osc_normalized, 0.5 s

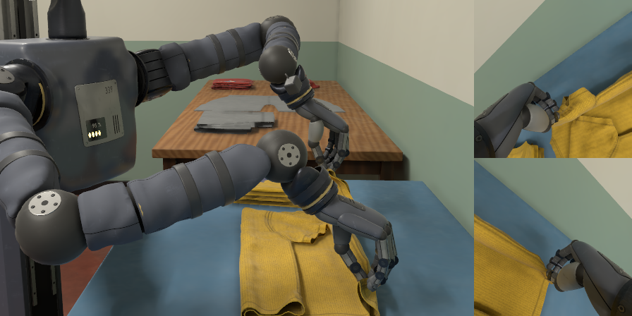R 670 -107 60, 10 5 -99, 90 42 11, 0, tips 17 44 122, 21 58 125, 5 55 124, -12 52 122, -28 55 109. L 506 204 135, -3 -1 -100, -88 -47 3, 0, tips 16 -44 123, 21 -57 126, 4 -54 124, -13 -51 122, -28 -53 109. Base. Camera 875 -950 438, -43 87 -23, 90 44 0

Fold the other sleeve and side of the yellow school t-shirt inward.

[-0.087, -0.041, -0.027, 0.070, -0.155, -0.001, 1.00, 0.001, 0.012, 0.001, 0.000, 0.000, 0.000, 0.000, 0.000, 0.000, 0.000, 0.000, 0.000, 0.000, 0.000, 0.000, -0.253, -0.118, -0.090, -0.006, 0.010, -0.258, 1.00, 0.000, 0.000, 0.000, 0.000, 0.000, 0.000, 0.000, 0.000, 0.000, 0.000, 0.000, 0.000, 0.000, 0.000, 0.000, 0.000, 0.000, 0.000]
